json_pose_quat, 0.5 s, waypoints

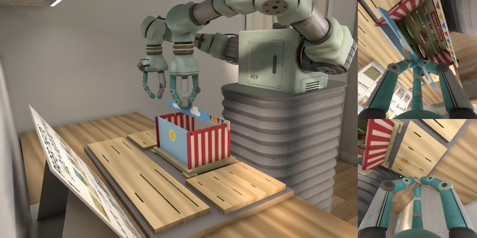R 417 -234 191, 0 0 -100, 1 -100 0, 15, tips 0 -16 147, 13 8 147, -13 7 147. L 444 13 203, 1 0 -100, -100 0 -1, 0, tips 0 9 147, 6 -5 146, -6 -4 146. Base. Camera 878 736 408, -47 -83 -28, -86 50 -4
{"right": {"position": [0.417, -0.234, 0.191], "rotation": [0.002, -1.000, -0.006, -0.001], "gripper": 0.015, "thumb": [0.000, -0.016, 0.147], "index": [0.013, 0.008, 0.147], "middle": [-0.013, 0.007, 0.147]}, "left": {"position": [0.444, 0.013, 0.203], "rotation": [0.004, -0.708, 0.706, -0.003], "gripper": 0.000, "thumb": [0.000, 0.009, 0.147], "index": [0.006, -0.005, 0.146], "middle": [-0.006, -0.004, 0.146]}, "base": [0.000, 0.000, 0.000]}

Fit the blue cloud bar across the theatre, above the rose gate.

{"right": {"rotation": [0.001, -1.000, -0.006, 0.000], "gripper": 0.014, "thumb": [0.000, -0.015, 0.147], "index": [0.014, 0.008, 0.147], "middle": [-0.014, 0.007, 0.147]}, "left": {"position": [0.419, -0.002, 0.191], "rotation": [0.001, -0.707, 0.707, -0.003], "thumb": [0.000, -0.005, 0.139], "index": [-0.005, 0.007, 0.137], "middle": [0.007, 0.007, 0.136]}}
